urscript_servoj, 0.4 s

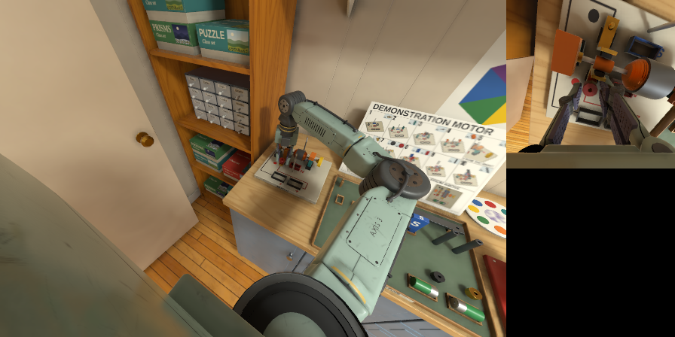R joints 21 93 -84 86 92 -96 -133, 756 213 59, 0 0 -100, 31 -95 0, 31. Torso joints 608. Base. Camera 225 42 558, 59 36 -72, 52 -85 0
servoj([0.3674, 1.6171, -1.4702, 1.5015, 1.6090, -1.6759, -2.3157])
rq_move(190)
set_torso([0.608])
set_base([0.000, 0.000, 0.0000])

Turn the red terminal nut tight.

servoj([0.3676, 1.6136, -1.4707, 1.5020, 1.6062, -1.6755, -2.0197])
rq_move(218)
set_torso([0.609])
